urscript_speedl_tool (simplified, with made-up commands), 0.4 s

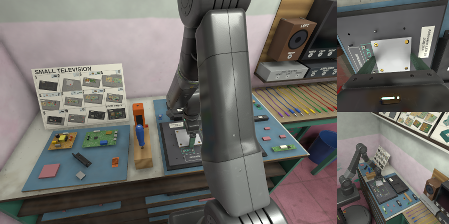R 94 590 509, 0 100 0, -15 0 99, 99. Base. Camera 637, 0 66 75, 100 0 0

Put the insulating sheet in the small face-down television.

speedl(in_tool([0.000, -0.001, 0.009, 0.00, 0.00, 0.00]), a=5)
rq_move(49)
set_base([0.000, 0.000, 0.000])
